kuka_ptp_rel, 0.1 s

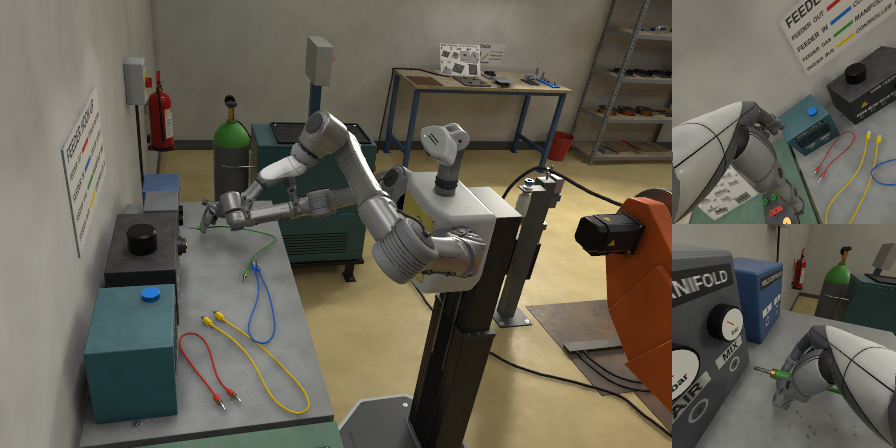R joints 33 49 -28 66 13 -69 119, 735 -641 908, 48 -2 -88, -3 -100 0, 1, tips 18 39 122, 19 64 123, 7 48 68, -11 47 60. L joints 105 64 -57 117 89 -98 77, 579 141 1406, 0 0 -100, -100 0 0, 104, tips 9 10 133, 25 -112 135, 6 -113 135, -11 -113 131. Torso joints 793. Base. Camera 764 1283 2019, -25 -84 -48, -97 24 9

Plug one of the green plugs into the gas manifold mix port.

R: GRIP(0.2)
